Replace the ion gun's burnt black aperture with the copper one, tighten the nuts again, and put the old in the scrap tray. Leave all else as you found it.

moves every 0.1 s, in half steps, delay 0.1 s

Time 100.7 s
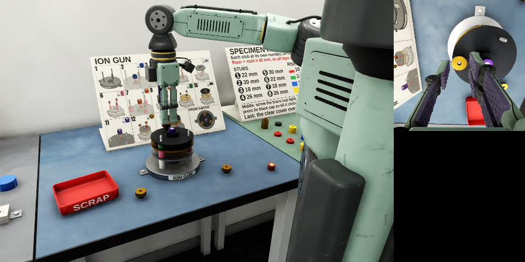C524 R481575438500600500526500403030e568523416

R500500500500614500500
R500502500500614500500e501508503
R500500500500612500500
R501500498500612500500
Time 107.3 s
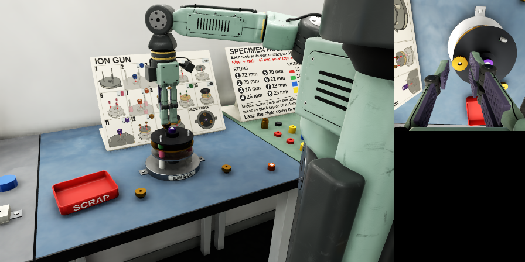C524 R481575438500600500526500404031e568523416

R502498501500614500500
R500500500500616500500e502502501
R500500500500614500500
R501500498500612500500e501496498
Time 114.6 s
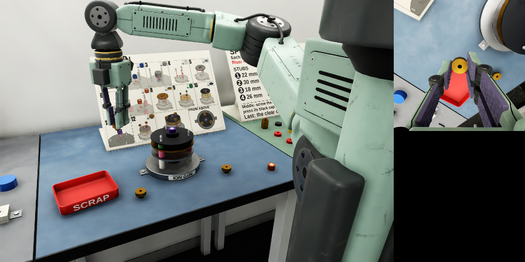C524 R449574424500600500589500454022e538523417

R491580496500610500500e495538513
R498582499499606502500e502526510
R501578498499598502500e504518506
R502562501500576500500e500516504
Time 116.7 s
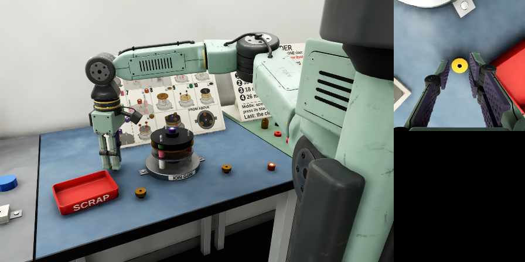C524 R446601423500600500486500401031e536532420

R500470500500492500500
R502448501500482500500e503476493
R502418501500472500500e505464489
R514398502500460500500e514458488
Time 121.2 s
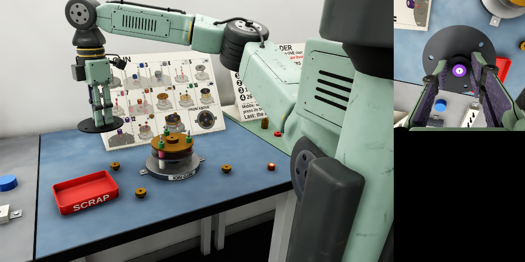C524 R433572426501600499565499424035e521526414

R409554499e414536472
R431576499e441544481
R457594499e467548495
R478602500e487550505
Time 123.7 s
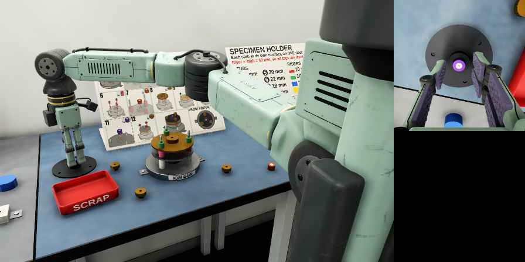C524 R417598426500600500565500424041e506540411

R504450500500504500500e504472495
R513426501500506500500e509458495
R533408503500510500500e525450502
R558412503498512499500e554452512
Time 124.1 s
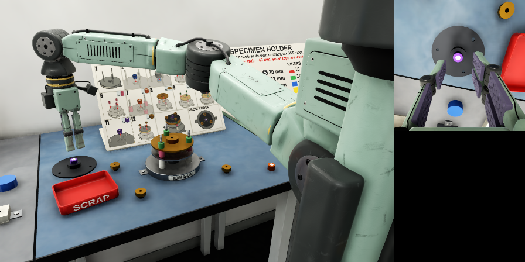C524 R420583426499600500561501421041e509532411

R583434505498512499500e579458523
R601458504500510500500e600468530
R610480503498510499500e609478529
R616494503499510497500e616484523
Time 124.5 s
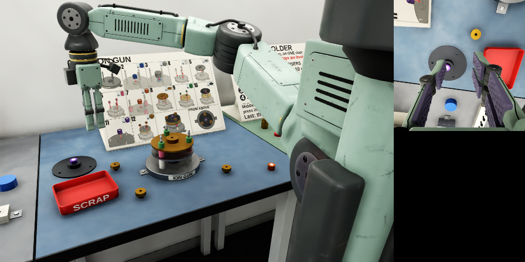C524 R440573427499600501554501416041e530525416

R616500503499510497500e615492516
R618502504498510499500e615494510
R616502503498508499500e612496502
R618502504499508497500e613498494
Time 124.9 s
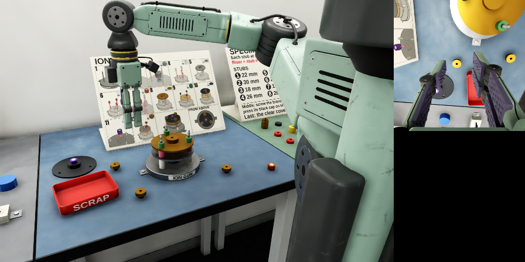C524 R465573427499600501549501413041e554523418

R609508505499508497500e602504489
R598518505496510498500e593508485
R573534503496508498500
R535546500
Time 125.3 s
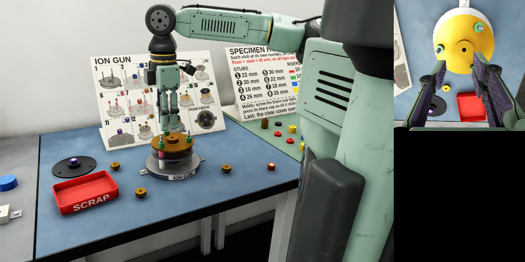C524 R485576428499600500543501410041e574525416

R507548499
R498536499
R500522500
R502514501
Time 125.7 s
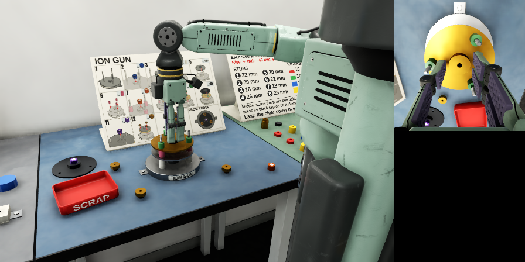C524 R485584428500600500543500410041e575529417

R500510500
hold
hold
R500498500500500500481
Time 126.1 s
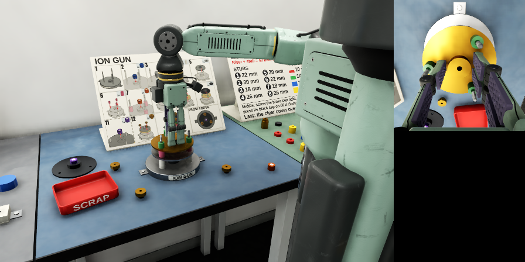C524 R486585428500600500543500410041e575530417

hold
hold
hold
hold
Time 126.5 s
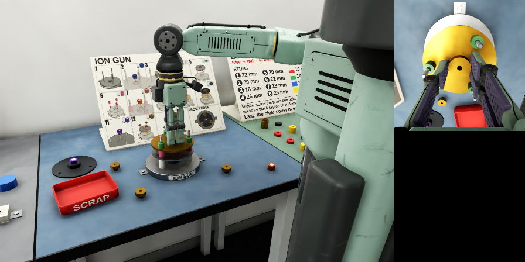C524 R486585428500600500543500410033e575530417

hold
hold
hold
hold
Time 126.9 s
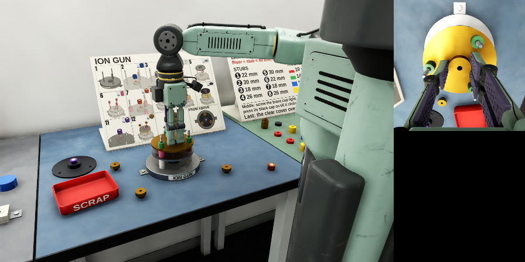C524 R486585428500600500543500410033e575530417

hold
R500496500
R500490500e502488496
R500478500
R500468500
R500460500
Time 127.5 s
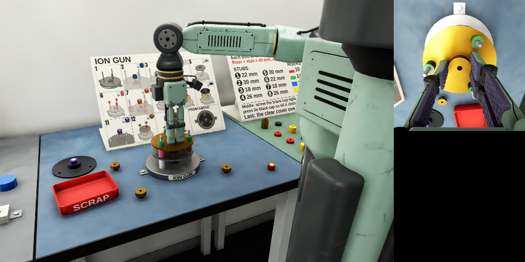C524 R486582428500600500543500410032e575527416

R500452500
R503452503
R510460507e506482492
R521476513e517488490
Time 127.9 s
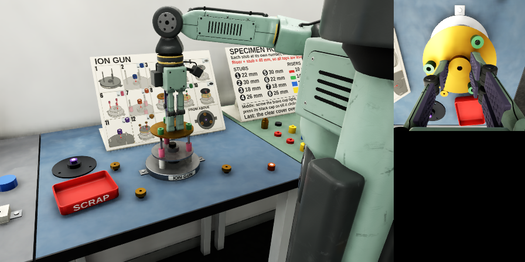C524 R486573428500600500543500410032e575524415

R530488521e525498491
R543496531e534506491
R553498538e542508487
R566498545e547510485
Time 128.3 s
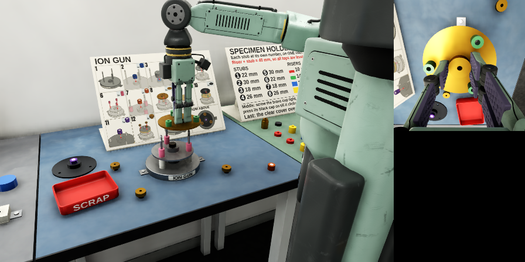C524 R493571434500600500543500410032e582524413

R572496550e551512482
R572498550e546512483
R568504549e542512483
R560508543e534512486
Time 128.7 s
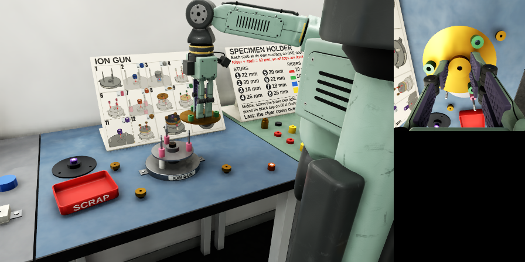C524 R508572444500600499543500410032e591527410

R551514534e529512488
R538526527
R530536521
R522548516
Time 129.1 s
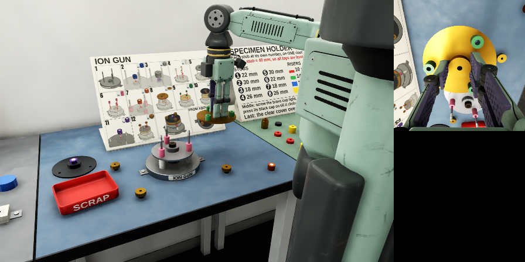C524 R518576451500600500543500410032e596531408

R516556509e516528498
R507566503e513530501
R502570501e510532502
R498566499e507532503
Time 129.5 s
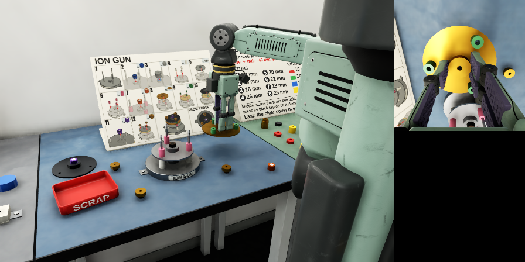C524 R521590453500600500543500410032e599538408

R500558500e506528502
R500540500e504520502
R500530500e504514500
R500518500
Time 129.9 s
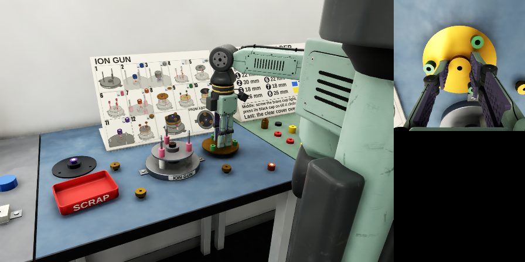C524 R521601453500600500543500410032e600543409

R500510500
hold
R501500498
hold
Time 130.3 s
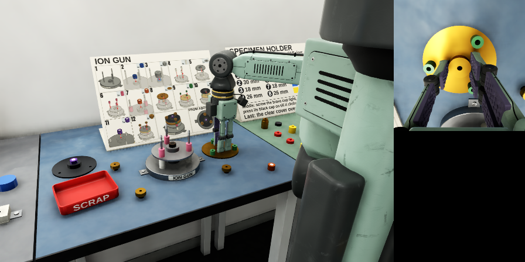C524 R521603453500600500543500410032e600544409

hold
R500498500
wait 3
R500500500500500500510
R500500500500500500506
hold
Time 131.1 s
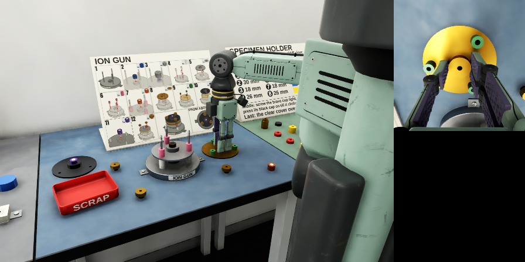C524 R521603453500600500543500410039e600544409

hold
hold
R500496500
R500492500
R500484500
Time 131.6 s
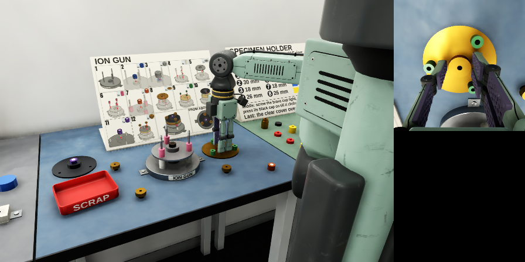C524 R521603453500600500543500410039e600544409

R500478500500500500491
R500468500500498500500
R500460500500496500500
R498434499500494500500e495466496
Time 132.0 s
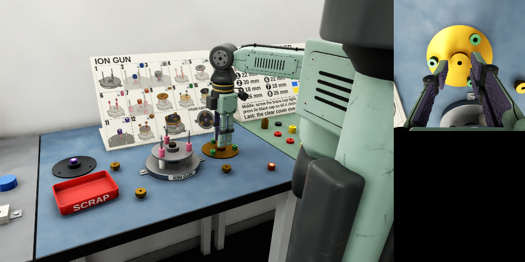C524 R521596453500600500544500410030e599541409

R497410497500490500500e489452495
R478398484500486500500e478448500
R455410468500484500500e466456507
R428436450500484500500e454464515
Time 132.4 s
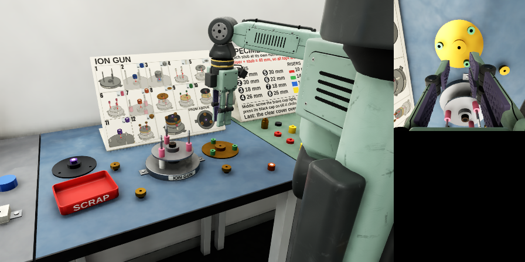C524 R516577450500600500552500415030e595531409

R411470438500486500500e443474521
R403492433498488499500e437484525
R403500433498488499500e433488526
R410510436500488500500e436494523
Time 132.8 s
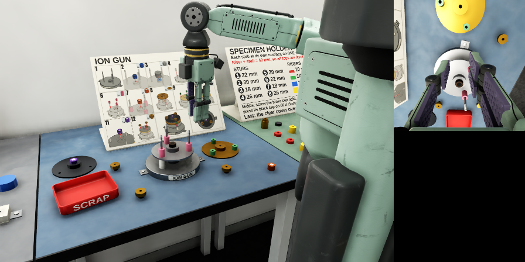C524 R496573436500600500560500420030e582527414

R422522443500488500500e441502521
R451534466499492502500e465512516
R479544487e489520511
R498540499e507520505
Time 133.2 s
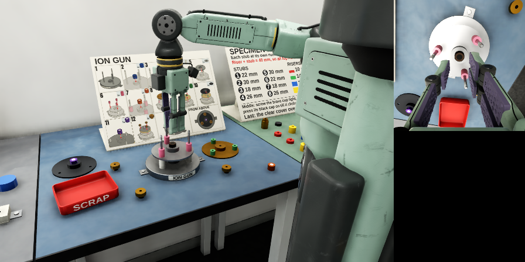C524 R485579428500600500565500424030e574528417

R502530501
R500518500
R500512500
hold
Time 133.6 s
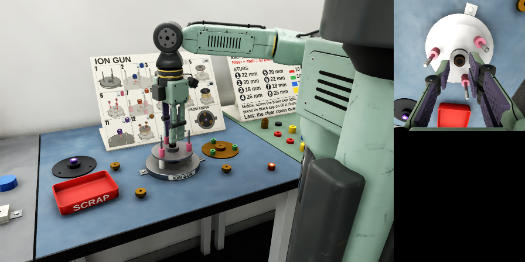C524 R485584428500600500565500424030e575531418

hold
hold
R500512500
R500524500
R500524500
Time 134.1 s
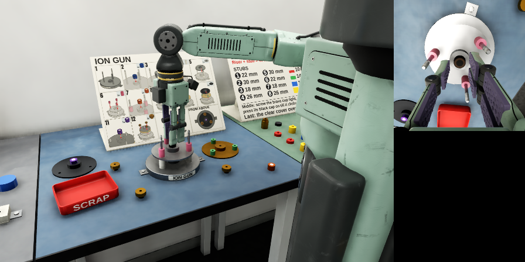C524 R485587428500600500565500424030e575532418

R500516500
hold
hold
hold
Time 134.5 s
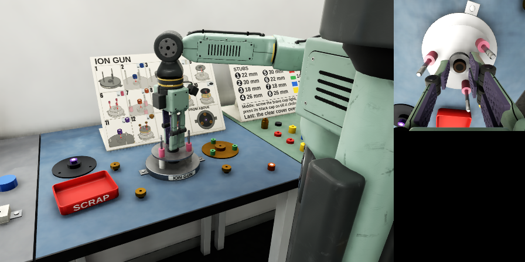C524 R485589428500600500565500424030e575533418

R500500500500500500480
hold
hold
hold
hold
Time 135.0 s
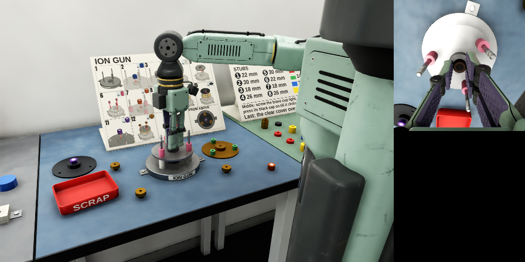C524 R485589428500600500565500424019e575533418

hold
hold
hold
hold
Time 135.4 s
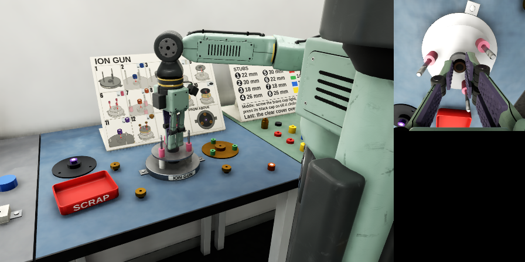C524 R485589428500600500565500424018e575533418

hold
R500496500
R500492500
R500488500
R500482500
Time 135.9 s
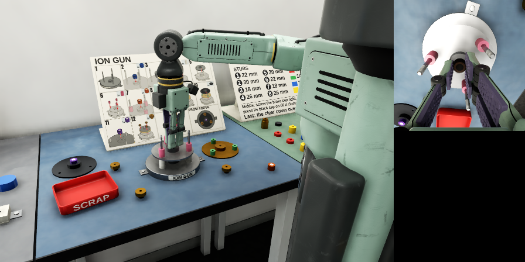C524 R485588428500600500565500424018e575533418

R500472500e498480495
R500460500
R500444500
R499436497
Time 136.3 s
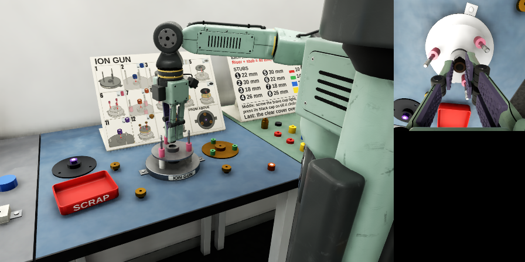C524 R485581428500600500565500424018e575529417

R495448496e490472493
R487466490
R462482473
R437494454
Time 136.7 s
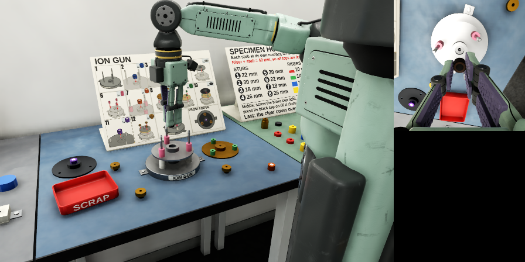C524 R483571426500600500564500424018e570524417

R422498443e428484506
R415500438e420482503
R415500438e418486500
R412500437e412490497
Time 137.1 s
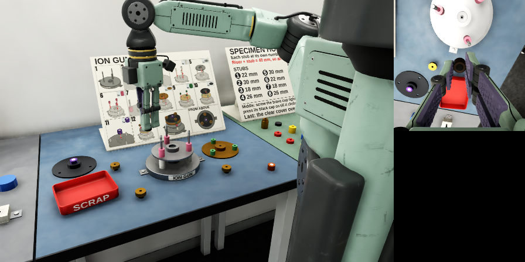C524 R467570414500600500565500424018e553521417

R412502437e412492493
R414508437e408514498
R421526440e412538502
R428548445e420540499
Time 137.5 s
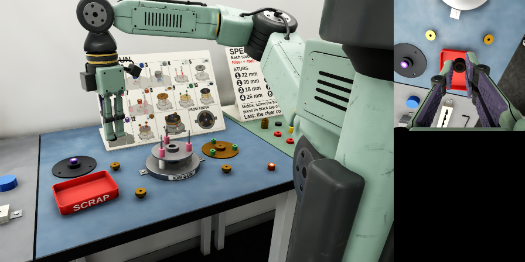C524 R448572401500600500565500424018e534524417

R444570459e444534498
R462582473e462536501
R481574488
R493560495
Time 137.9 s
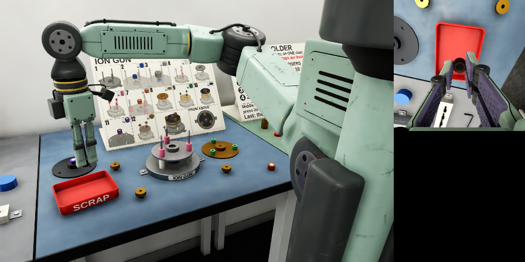C524 R437587393501600500564500424018e524531417

R499534497
R500520500
R500510500
R502506501
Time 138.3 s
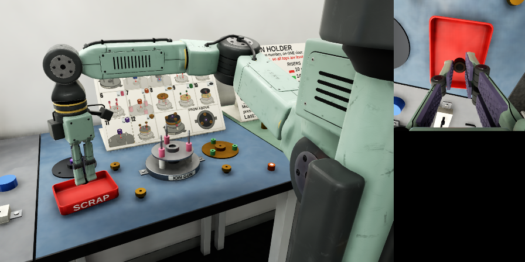C524 R437594393500600500565500424018e524534418

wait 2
R500500500
hold
R500504500
R500520500
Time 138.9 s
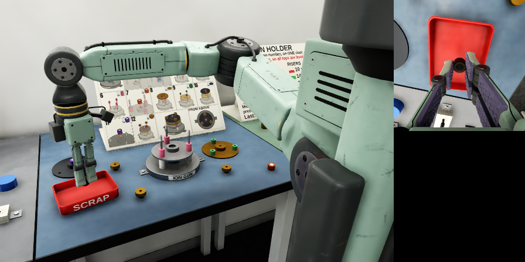C524 R437594393500600500565500424018e524534418

R500534500e501510503
R500534500
R500524500
R500516500
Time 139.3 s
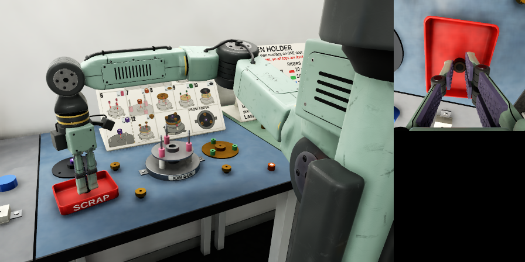C524 R437600393500600500565500424018e524537418

R500510500
hold
R500502500
hold
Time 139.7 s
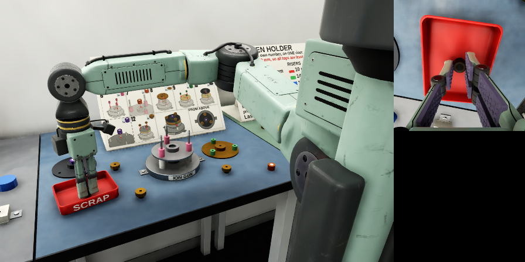C524 R437602393500600500565500424018e524538418

hold
R500502500500500500510
R500502500500500500508
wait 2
R500496500
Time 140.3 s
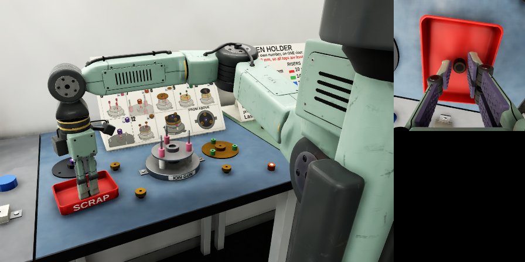C524 R437602393500600500565500424026e524538418

R500492500
R499484502
R499476502
R500468500500500500503
